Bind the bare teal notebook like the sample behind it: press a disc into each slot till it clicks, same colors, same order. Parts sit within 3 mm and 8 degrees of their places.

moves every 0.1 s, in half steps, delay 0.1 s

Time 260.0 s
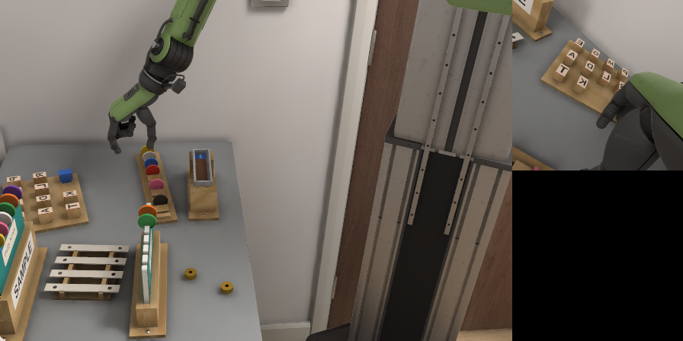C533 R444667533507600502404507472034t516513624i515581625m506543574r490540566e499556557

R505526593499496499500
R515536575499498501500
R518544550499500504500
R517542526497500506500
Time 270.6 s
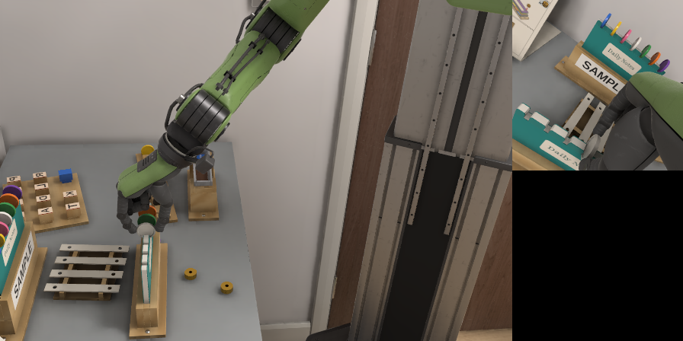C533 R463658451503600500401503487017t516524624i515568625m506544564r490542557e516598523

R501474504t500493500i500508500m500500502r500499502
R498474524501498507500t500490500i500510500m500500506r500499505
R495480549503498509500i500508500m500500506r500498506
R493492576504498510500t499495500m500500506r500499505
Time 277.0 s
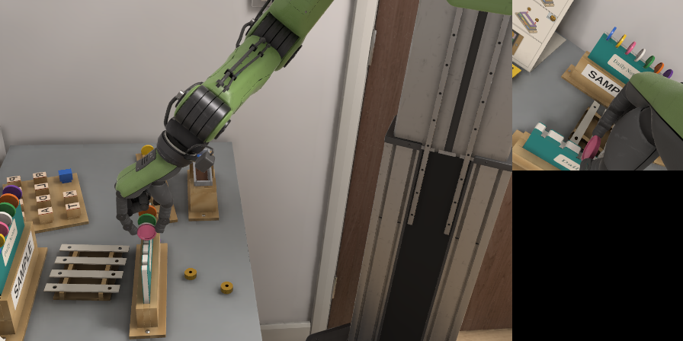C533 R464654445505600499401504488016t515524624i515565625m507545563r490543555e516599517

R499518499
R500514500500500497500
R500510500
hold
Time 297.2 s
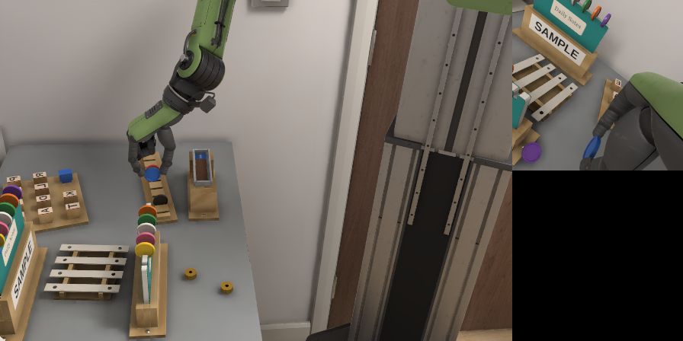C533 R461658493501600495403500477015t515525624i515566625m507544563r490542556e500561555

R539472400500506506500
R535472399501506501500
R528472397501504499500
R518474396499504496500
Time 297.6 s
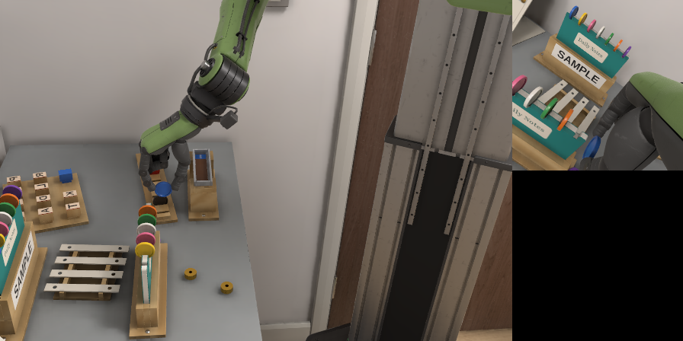C533 R469652472497600495402496481015t515525624i515566625m507545563r490542556e509580548

R511478394497504494500
R501484393497504491500
R494490394497502491500
R485504408499502490500
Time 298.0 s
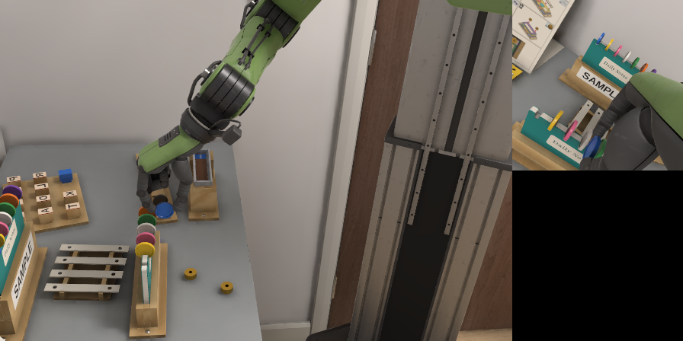C533 R471647449501600494401500484015t515525624i515566625m507545563r490542556e516596528

R480520428499504490500
R478530454499504493500
R480530480499504496500
R487518496
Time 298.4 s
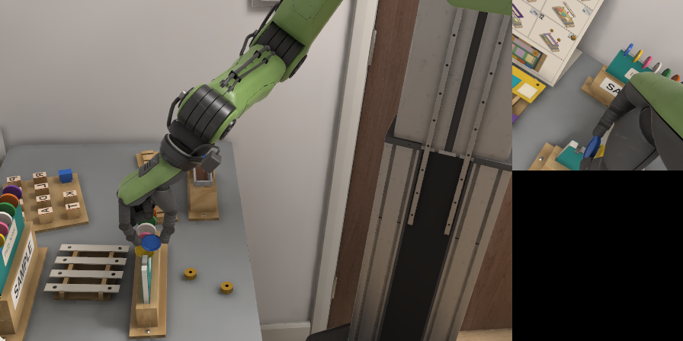C533 R468651433508599493401507486015t515525624i515566625m507545563r490542556e518601509

R497506500500500500500
hold
hold
hold
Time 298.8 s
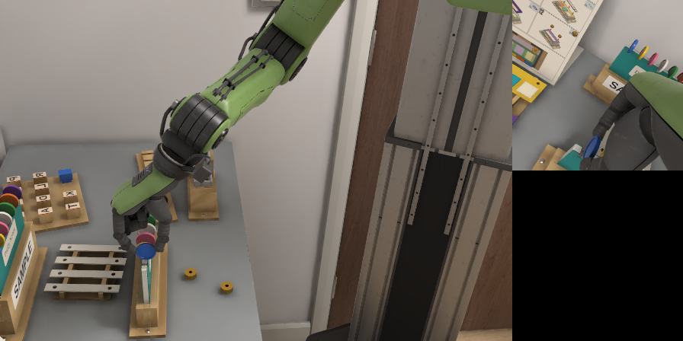C533 R466653432509599493401508487015t515525624i515566625m507545563r490542556e518601507

hold
R499500501
R497500500
hold
R500500500
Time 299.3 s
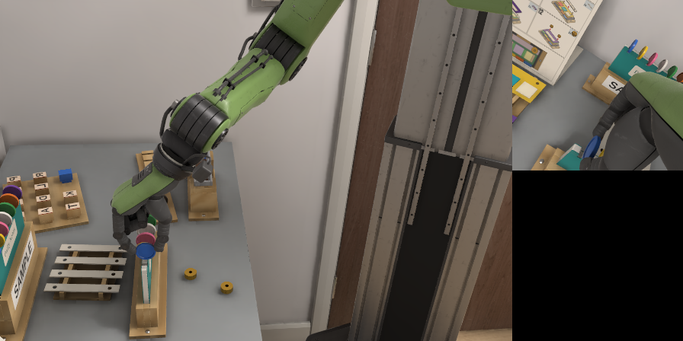C533 R466653432508599493401508487015t515525624i515566625m507545563r490542556e518601507

hold
hold
R496508499501500499500
R494516497504498499500
R497520497503498497500
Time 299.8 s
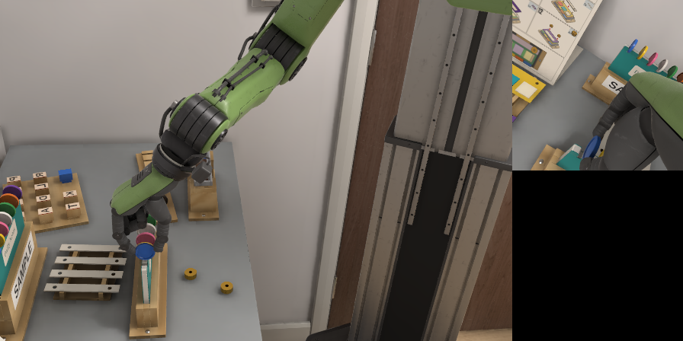C533 R465654432509599494401508487015t515525624i515566625m507545563r490542556e517601506

R499518499
R500514500
R500508500
R500504500
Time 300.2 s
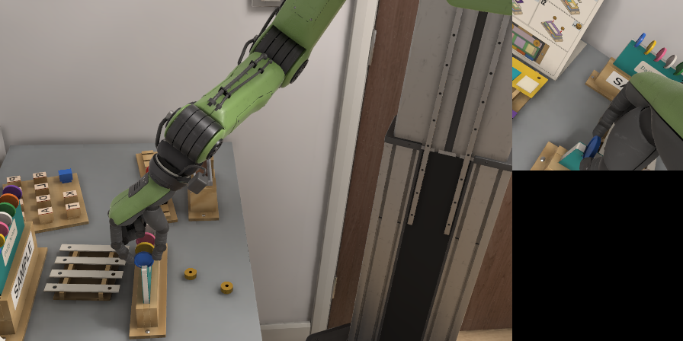C533 R465658432510599495401509486015t515525624i515566625m507545563r490542556e518601505

hold
hold
R499504501t501518495i503483495r500501500
R499506501t501519495i503481494
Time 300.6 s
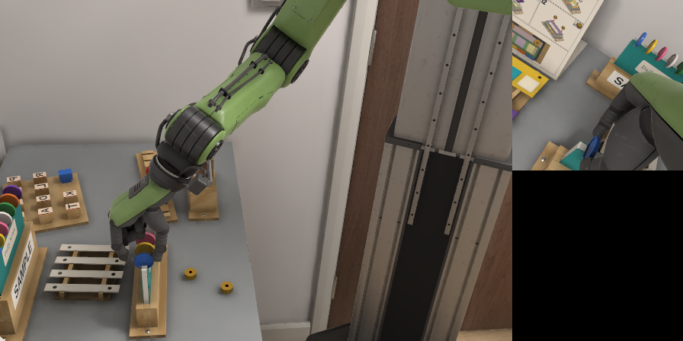C533 R465658432510599495401509486015t515525624i515566625m507545563r490542556e518601504

R497508500t501520495
R497510500
R497510503
hold
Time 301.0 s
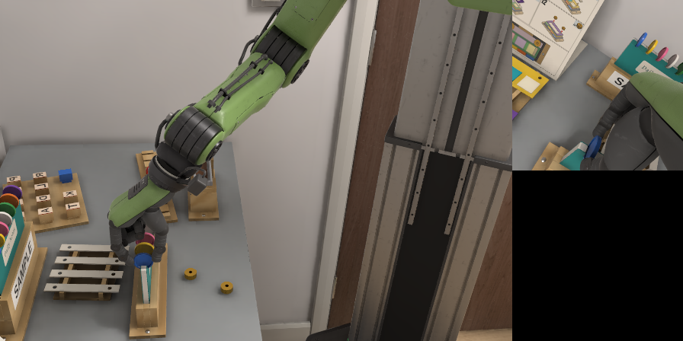C533 R465659431510599495401509486015t515525624i515565625m507545563r490543556e518601504

hold
R497508503
R500498503
R501490501
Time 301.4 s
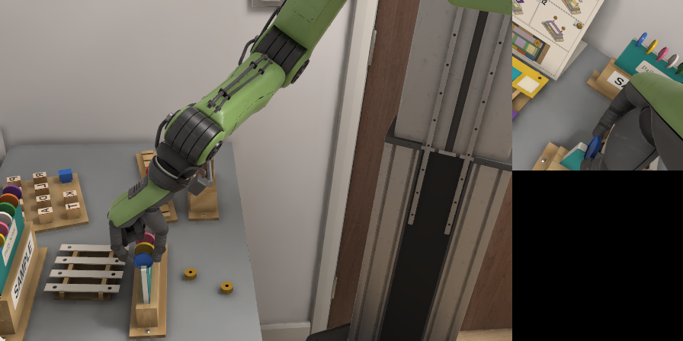C533 R465658432510599495401509486015t515525624i515565625m507545563r490543556e518601504

R500490500
hold
hold
hold
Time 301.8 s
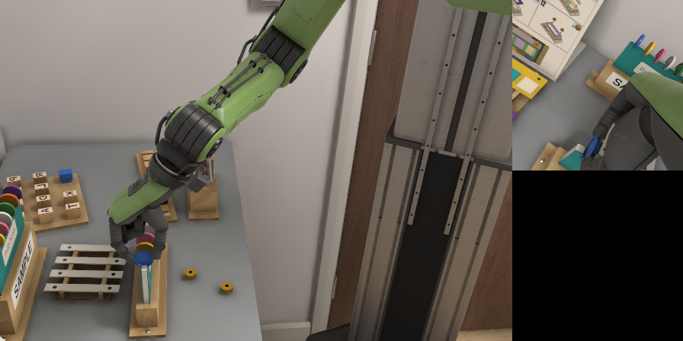C533 R465657432510599495401509486014t515525624i515565625m507545563r490543556e518601505

R500494500t502518495i503483495
R500488500499500501500t502517495i502484495
R501484501t502515496i502485496
R501484501501500501500i502486496
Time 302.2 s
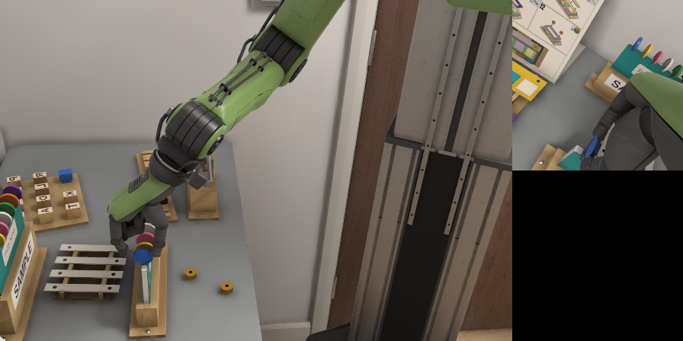C533 R465655432509599494401508486015t515526624i515566625m507545563r490543556e518601505

R500490500t501514496
Rt501513497i502487496
hold
hold
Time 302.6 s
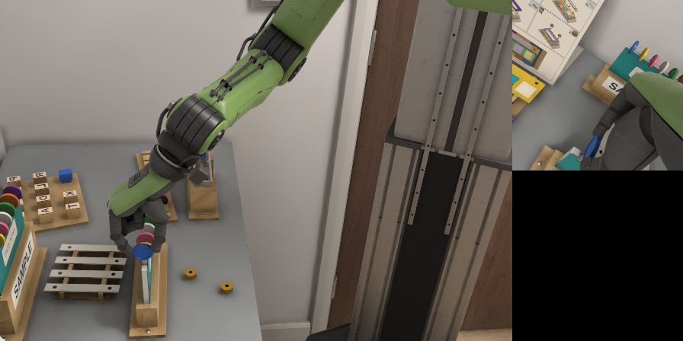C533 R465654432509600495401508486015t515525624i515566625m507545563r490543556e517601505

R503506500t501510498i502490498
R503514500500500497500t501508498i501492498
R501518499t501507498i501493498
R500518497t501506499i501494499
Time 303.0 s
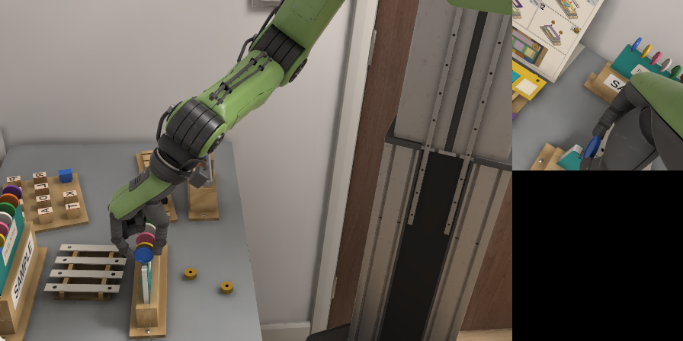C533 R465656432510599495401509486015t515525624i515566625m507545563r490543556e517601505

R500514500t501506499i501495499m500500501r500499501
R499510501500500500500t501505499m500500502r500499502
Rt500505499
R500502500i500495499m500500502r500499502
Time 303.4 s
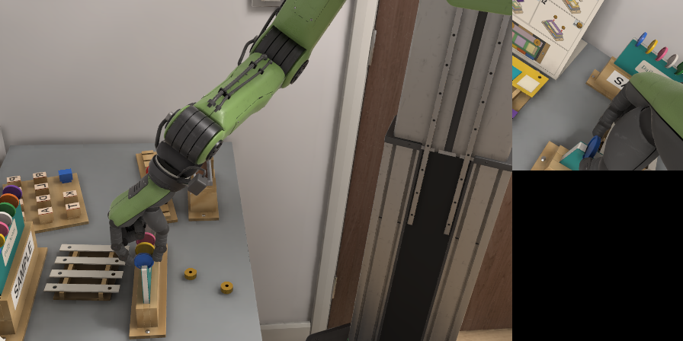C533 R465658432510599495401510486016t516524624i515566625m507545564r490542557e518601504

Rt500505499i500496499m500500502
hold
Rt500503499i501497499
R500500500t500501500i500499500m500500499
R500498500t500499500i500501500
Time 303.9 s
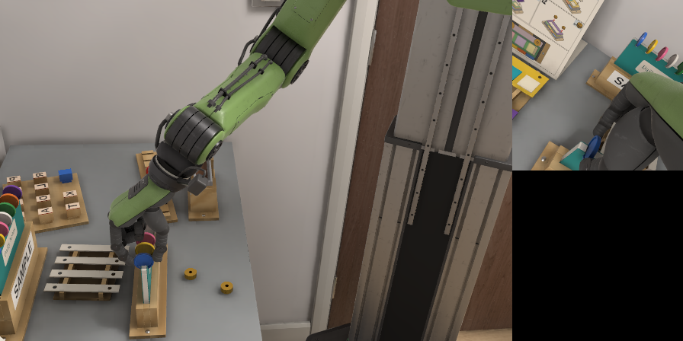C533 R465658432510599495401510486017t515524624i515567625m507544566r490542559e518601504

R500494500t500498500i500502500
R500492500t500497500i500503500
R501490499
R501488499t500499500i500503500m500499503r500499502
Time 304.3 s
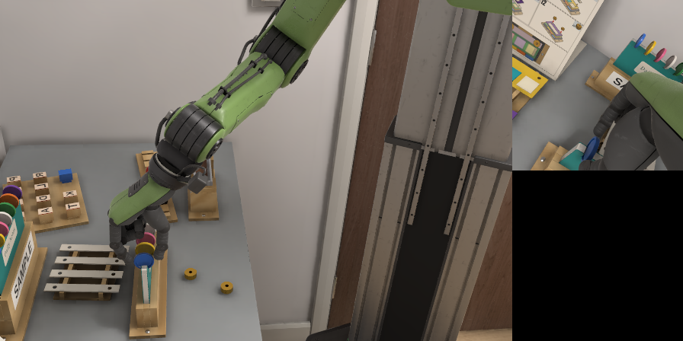C533 R465657432510599495401509486020t515522624i515570625m507544565r490542559e518601504

Rt500501500m500500506r500499505
Rt500501500i500501500m499500506r500499505
R500500500500500500500m499500505r500500504
hold
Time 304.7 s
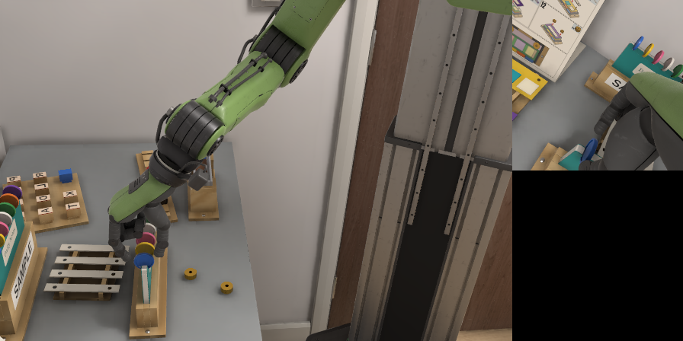C533 R465656431510599495401509486021t515522624i515572625m506544571r490540564e518601504

Rt500504500i500496500m500500502r500500502
R501500501i500495500
Rt500504500i500495500m500500501
Rt500504500i500494500
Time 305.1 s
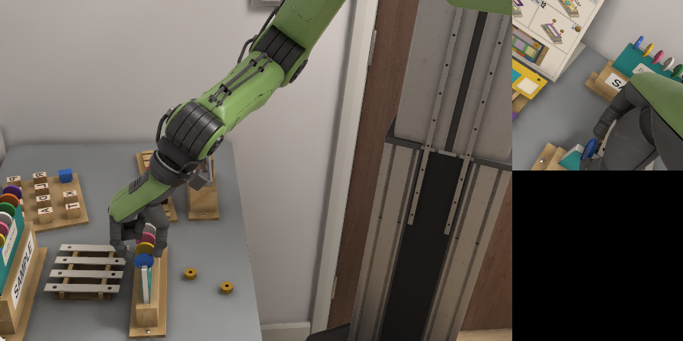C533 R465656432510599495401509486016t515525624i515569626m506543573r490540566e518601505

Ri500494500
Rt499503500i500494500
Rt500501500i500499499
Rt500506499i501493498r500500499
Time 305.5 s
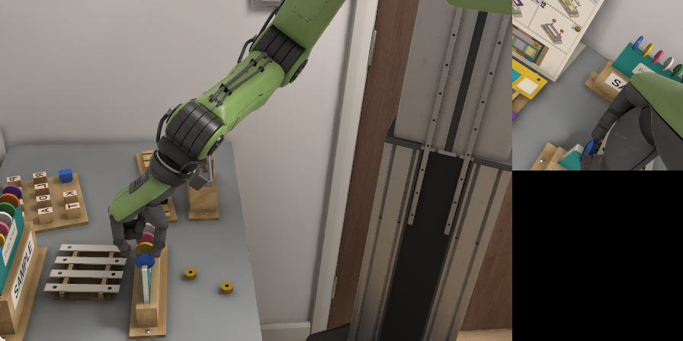C533 R465656432510599495401509486011t515528624i515563626m506543574r490540566e518601505

Rt501507498i501493498m500500498r500500497
Rt501507498m500500497
Ri501494499m500500497r500500497
Rm500500497r500501498
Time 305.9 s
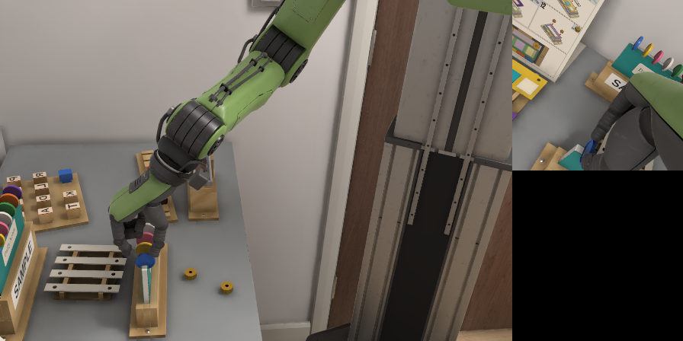C533 R465656432510599495401509486008t515530624i516561625m506544572r490540563e518601505

R500502500
R499506501t501506499
R497510500
R496516501
R497520503
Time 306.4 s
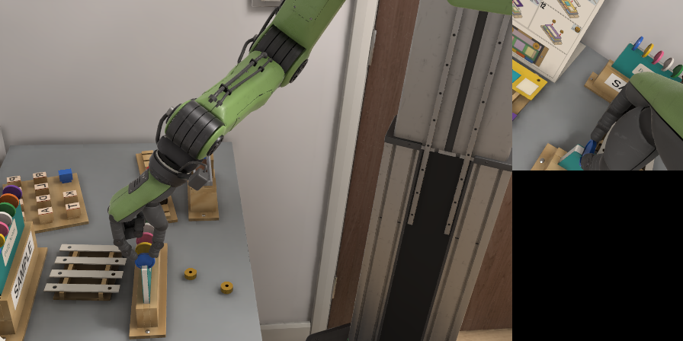C533 R465656431510599495401509486008t515529624i516561625m506544569r490541562e518601504

R497518503501500499500
R497518503
hold
hold
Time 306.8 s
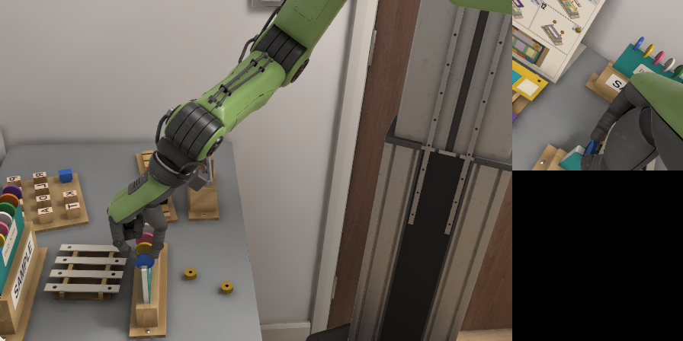C533 R465656431510599495401509486009t515528624i516561625m506544569r490541562e518601504

R501518504t500506499i500495499
Rt500502500i500498500
R501520504t500499500i500501500
Rt500498500i500502500
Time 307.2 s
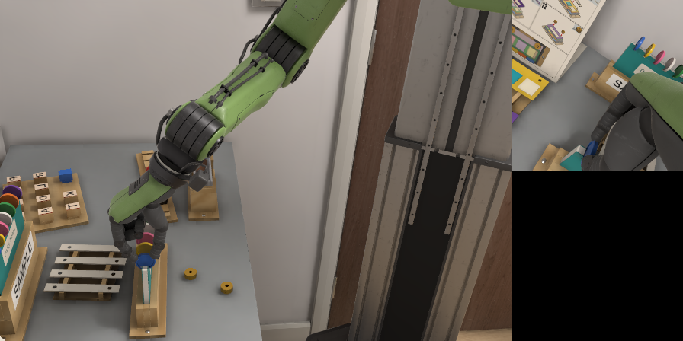C533 R465656431510599495401509486010t514528624i515561626m506544569r490541562e518601504

R499520504501500499500t501497500i500503500
R499514504501500499500t501497500i500502500
Rt501496500i500507499m500500502r500499502
Rt500496500i500507499r500499503
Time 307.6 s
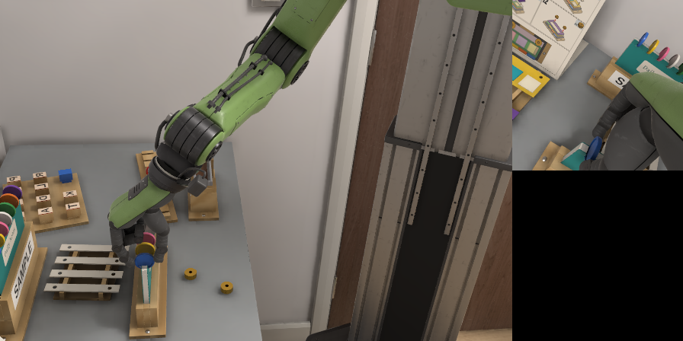C533 R465659431511599495401510486018t515522624i515566626m506544569r490541562e518602504

Rt500498500m500499503r500499503
Rt500502500i500501500m500500502r500500502
Rt500507500i500496500m500500503r500500502
R500498500t500506500i500496500r500500501
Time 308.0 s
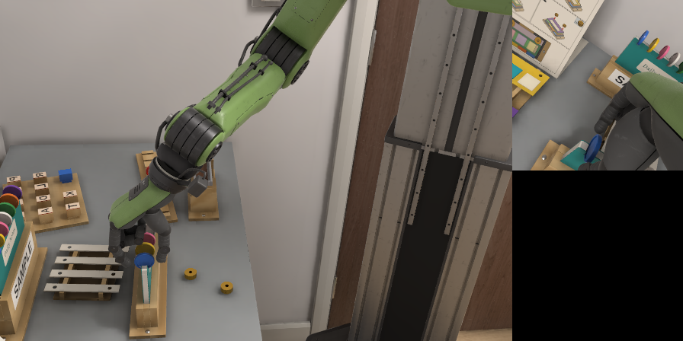C533 R465659432511599495401510486023t515520624i515573625m506543572r490540565e518602504

Rt500505500i500496500
Rt500499500i500496500
R500498500
R500494500t500506499i500496499m500500499
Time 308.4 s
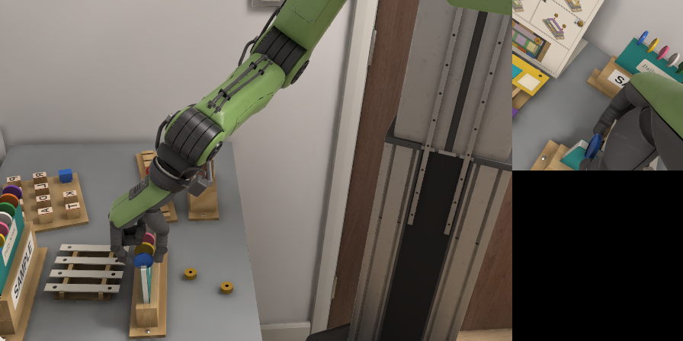C533 R465659432511599495401510486017t515523625i515568625m506543574r490540566e518602504

R500492500t501514497i501492498m500500497r500500497
Rt502519495i502487496
Rt502516496m500500497r500500497
Ri502485496m500500497r500500497
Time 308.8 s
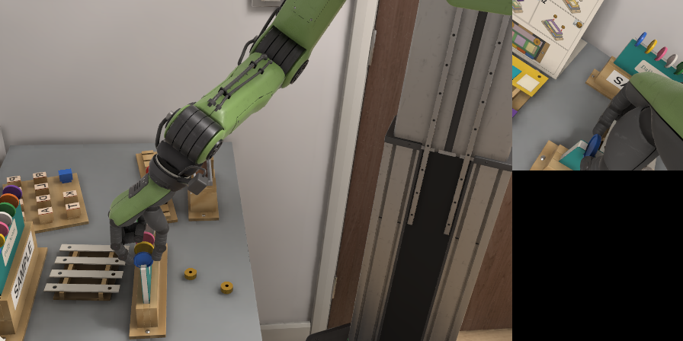C533 R465658432511599496401510486014t515527624i516568625m506543572r490540563e518601504

Rt501515496m500500497r500500497
Rt501508498i501493498m500500499r500500499
R501502499t500501500i500501500m500500502r500500502
Rt500499500i500502500
R500500500t500497500i500502500
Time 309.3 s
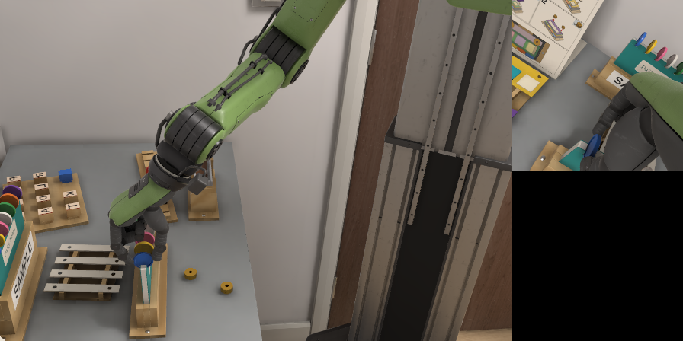C533 R465658432511599496401510486015t515526624i516568625m506543570r490540561e518601504

R500492500500500500500t500496500i500503500
R500478500500500503500t500492500i500507500m500500501r500500501
R498474513499500504500t500490500i500510500m500500502r500500502
R498476535494502508500t500491500i499508500m500500502r500500502
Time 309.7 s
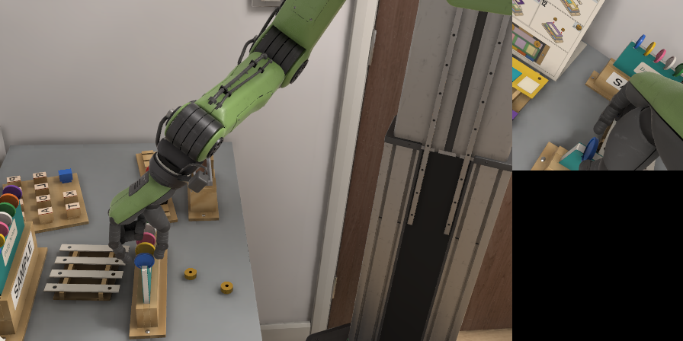C533 R465656431510599495401509486022t515521624i516573625m506543571r490540563e518601505

R498482558491502511500t500495500m500500502r500500502
R495488575491502514500
R493494588491502511500
R492500597490502510500
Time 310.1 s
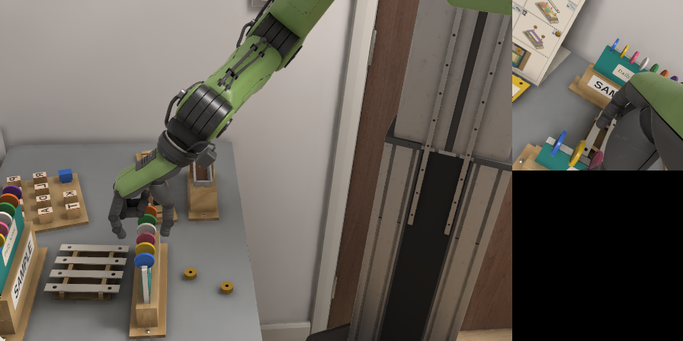C533 R464652442501600490401500487034t515513624i515581625m506543574r490540566e515598520

R490504602490500507500
R490508602491500503500
R490514596493500499500
R489518589493498496500
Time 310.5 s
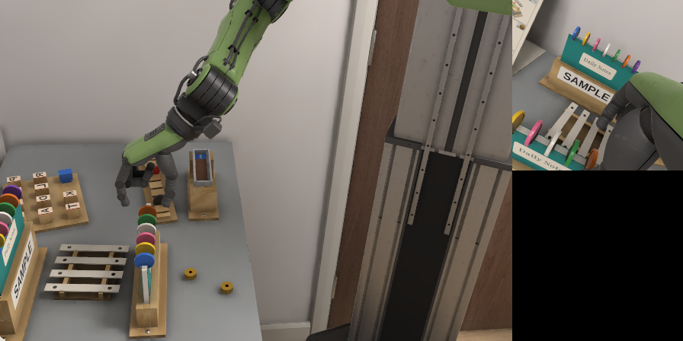C533 R462652464496599483401494488034t515513624i515581625m506543574r490540566e509583543

R491518576496498493500
R495514561497498491500
R498510541497500494500
R500504520
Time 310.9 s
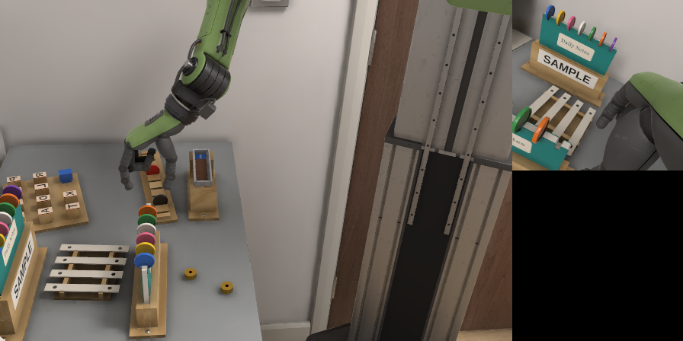C533 R460656480500598479401498487034t515513624i515581625m506543574r490540566e502568553

R501500504500500500500
hold
hold
hold
R500502500
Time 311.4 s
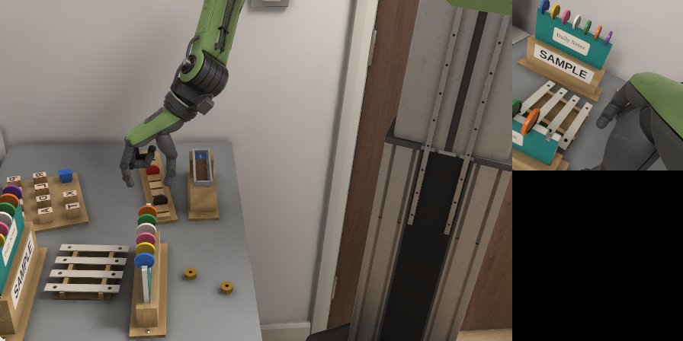C533 R460656483502598479401499487034t515513624i515581625m506543574r490540566e501566553

R500508500e500510500
R500522500e500522500
R500538500e503538500
R500550500e508552500
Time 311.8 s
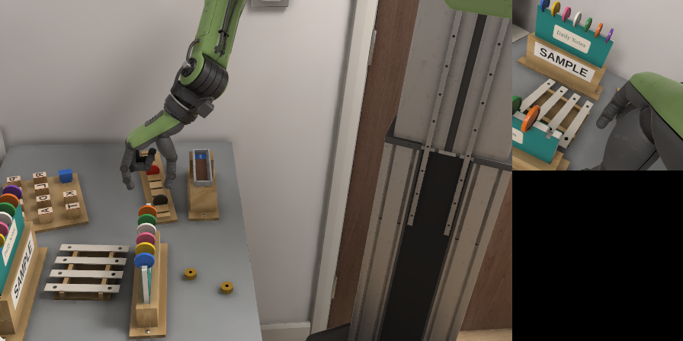C533 R460659483502598479401499487034t515513624i515581625m506543574r490540566e502568553

R500550500e506552500
R500548500e503550500
R501544499e500544500
R501542499e500542500
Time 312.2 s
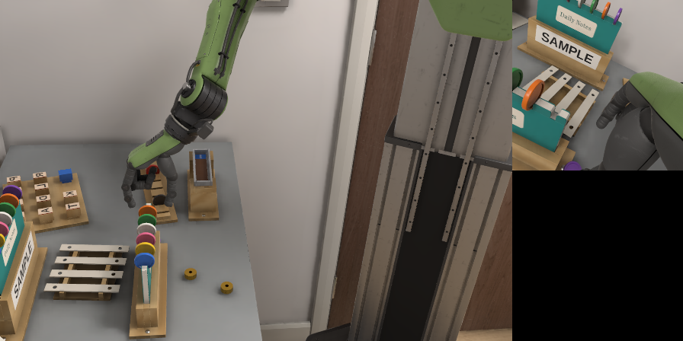C533 R460670483502598479401499487034t515513624i515581625m506543574r490540566e503579553

R500540500e500540500
R501538501e499536501
R501528501e487524501
R500512500
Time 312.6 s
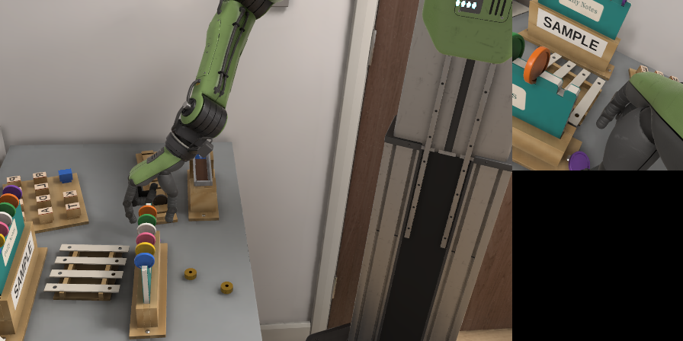C533 R460679483502598479401499487034t515513624i515581625m506543574r490540566e503588553

hold
hold
hold
hold
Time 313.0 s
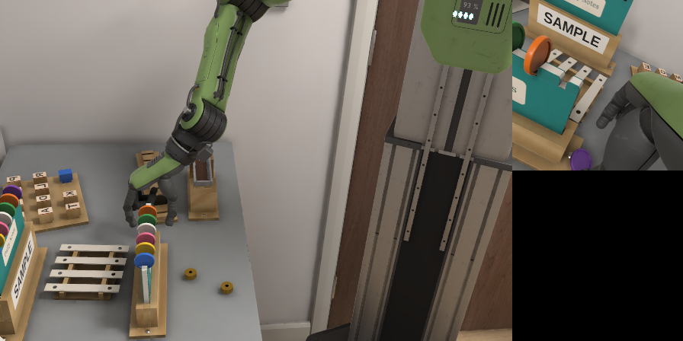C533 R460680483502598479401499487034t515513624i515581625m506543574r490540566e501589553

R500520500508500503500t500505500i500496500
R501540499513500504500
R503542497510500502500t500510499i501491499m500500498r500500498
R500534497t500502500i500498500m500501500r500500501
